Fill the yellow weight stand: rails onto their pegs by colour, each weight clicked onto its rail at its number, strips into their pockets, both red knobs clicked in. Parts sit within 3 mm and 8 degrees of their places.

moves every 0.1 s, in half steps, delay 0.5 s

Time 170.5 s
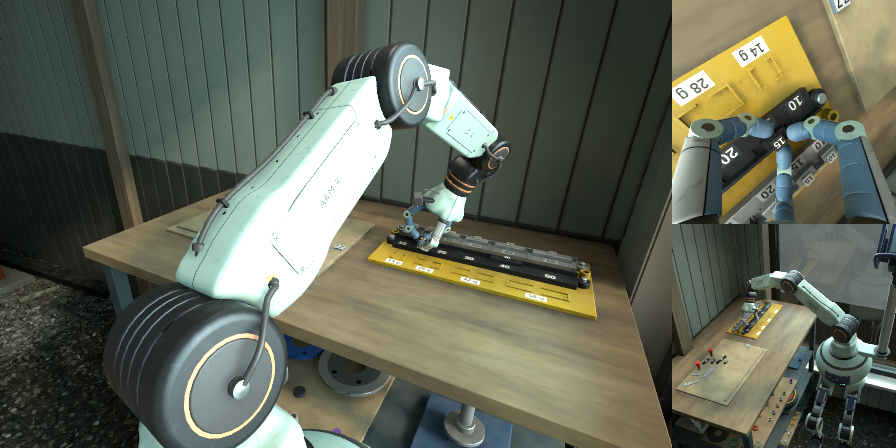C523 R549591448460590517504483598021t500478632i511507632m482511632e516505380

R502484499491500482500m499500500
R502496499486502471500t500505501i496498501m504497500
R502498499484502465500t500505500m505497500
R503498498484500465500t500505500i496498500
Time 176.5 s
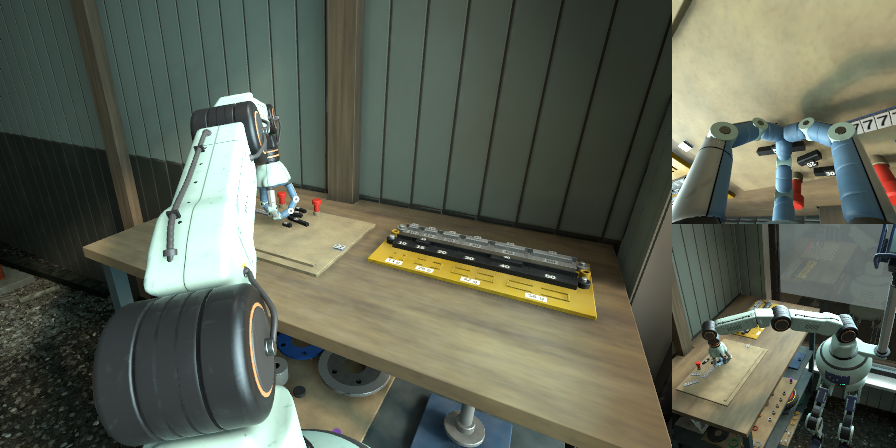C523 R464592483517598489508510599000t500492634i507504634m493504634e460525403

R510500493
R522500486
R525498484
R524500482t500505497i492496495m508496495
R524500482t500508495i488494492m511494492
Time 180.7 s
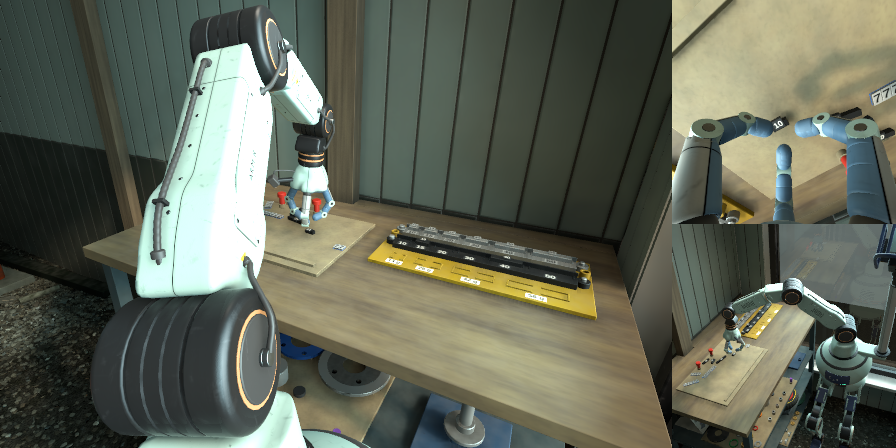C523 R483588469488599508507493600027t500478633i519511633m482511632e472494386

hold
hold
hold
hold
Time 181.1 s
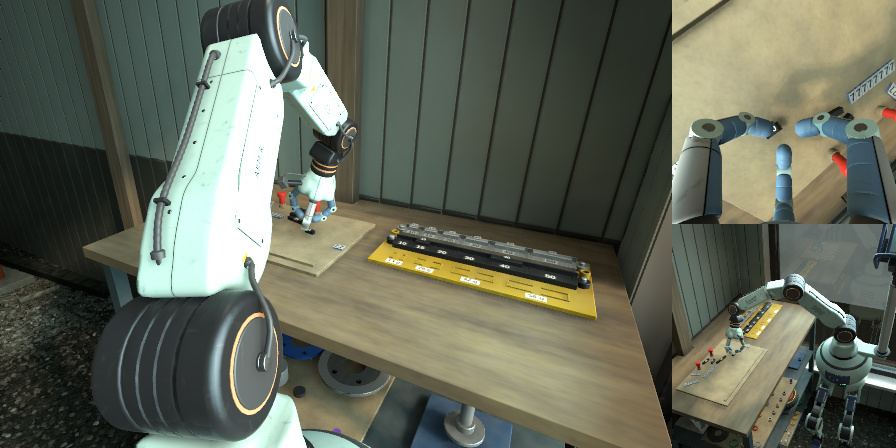C523 R482588470471593520509482598027t500478633i519511633m482511632e476492384

R499502498
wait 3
R499514498498500501500
R498530497
R497532500
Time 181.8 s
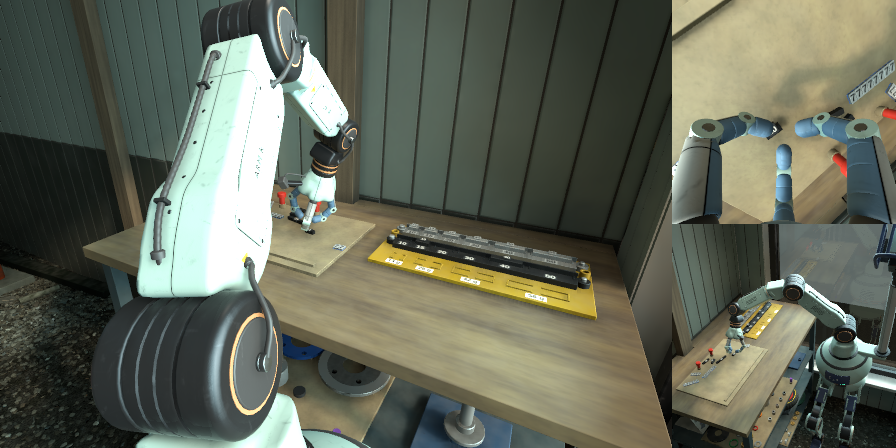C523 R482589470470593520509482598027t500478633i519511633m482511632e476492384

R499522498500502500500
R499512498
R500504500
hold
hold
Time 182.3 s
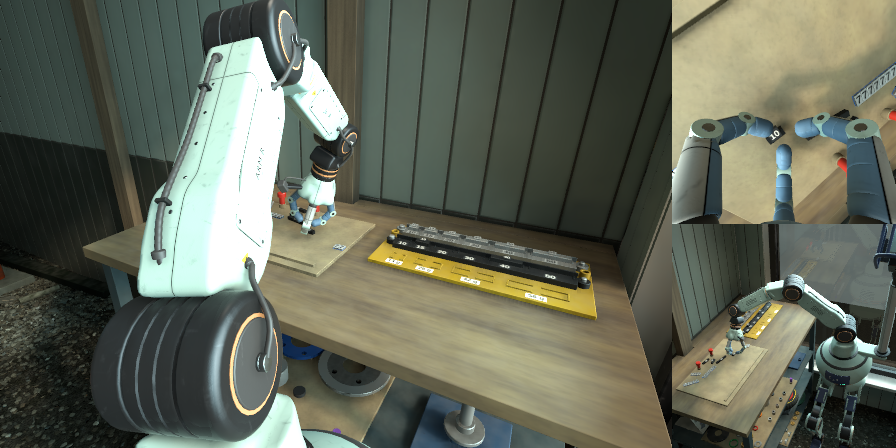C523 R482592469470593519509483598027t500478633i519511633m482511632e476493385

Rt500505500i496497500m504498500
hold
Rt500505500i496497500
Rt500501500i495497500m501499500
Rt500498500m499500500
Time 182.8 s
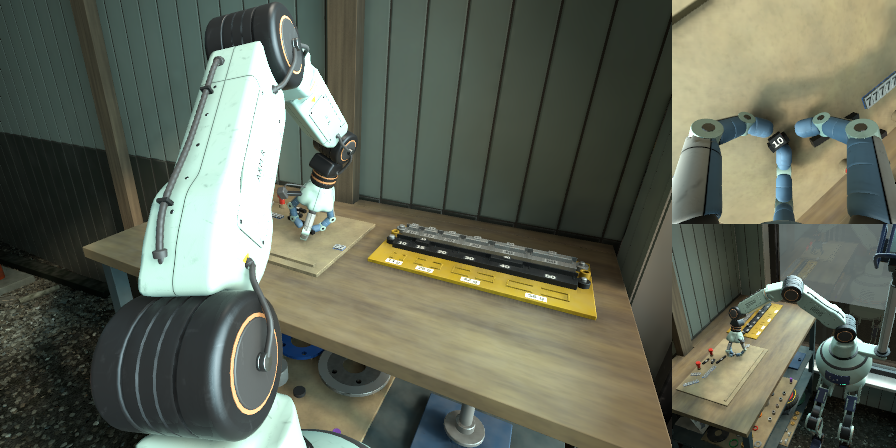C523 R482595469470593519510483598027t500478632i519511633m482511632e476494386

Rt500498500i495498500
Ri495498500
Ri495497500
Ri495497499
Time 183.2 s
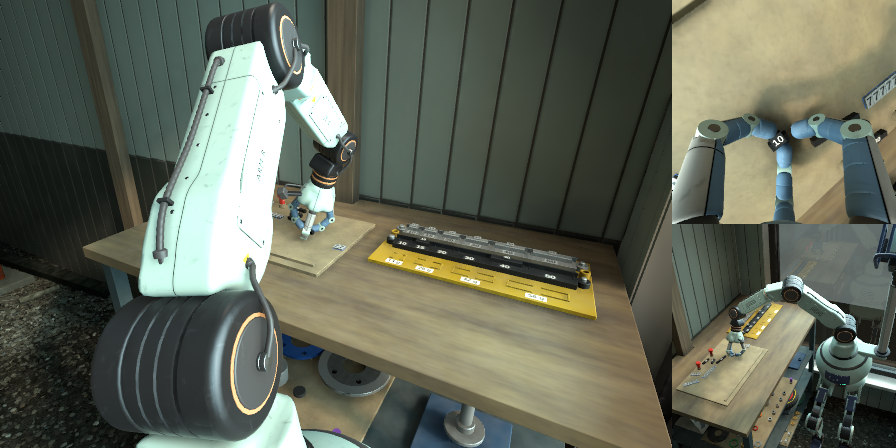C523 R482595469470593519510483598019t500483633i515508633m484510633e476494386

Ri495497499
Rt500502499i498499498m501499499
Ri499499498m503498499
R500490500t500503499i499499498
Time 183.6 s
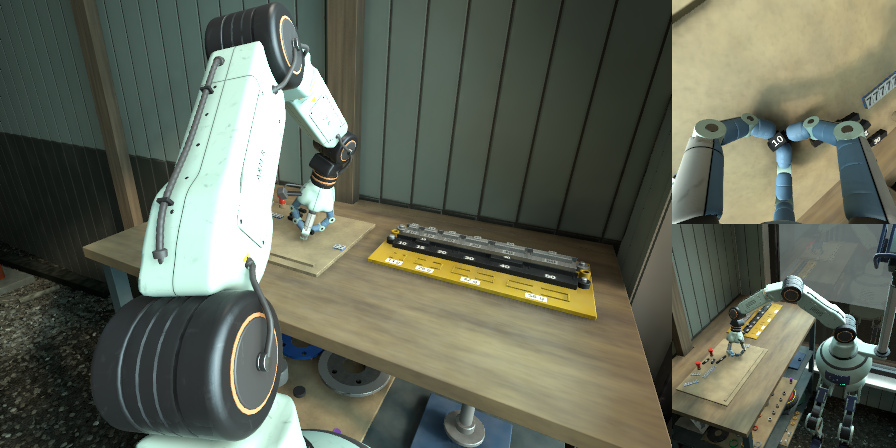C523 R482595469470593519510483598016t500481632i510506633m484510632e476494386

R500470500
R509454498496510501500
R521448495487528500500
R533460491482544499500i499500500
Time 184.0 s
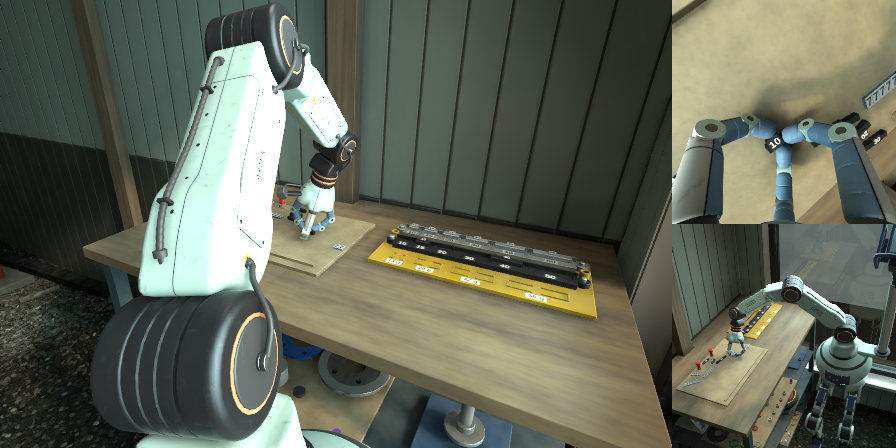C523 R482595469470593519510483598013t500482632i506504632m484509632e476494386

R540482487479556498500
R545494487476562498500
R545498487476564495500
R546500486478566494500
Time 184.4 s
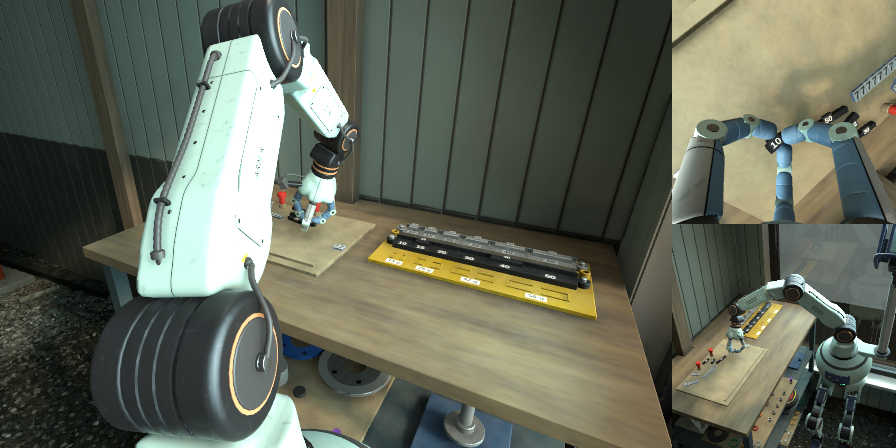C523 R483588469471594519516485598011t500483632i505503631m485509632e476492384

R546500486482566493500m503498498
R545502487484566492500
R545502487484566492500
R545500487486566491500
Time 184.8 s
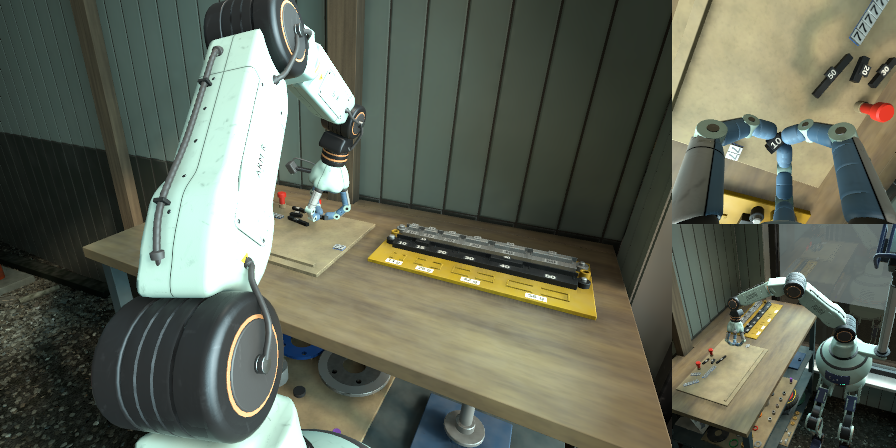C523 R493584466480597513555500583011t500483632i505503631m485509632e477490382

R545498487489566488500i500500501
R546500486490568487500
R546500486490568487500
R545500487492566486500
